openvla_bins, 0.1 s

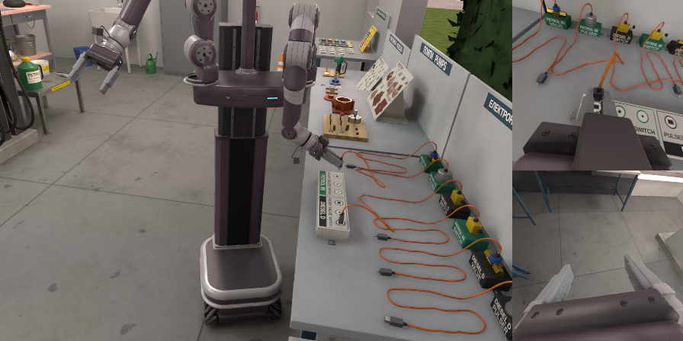R -520 -274 1172, -40 86 -30, -91 -41 5, 94. L 310 -35 1438, 82 53 21, -10 48 -87, 17. Base. Camera 1605, 6 -87 -48

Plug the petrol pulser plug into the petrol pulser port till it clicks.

128 128 128 128 128 128 255 126 132 130 126 130 128 0 128 128 128
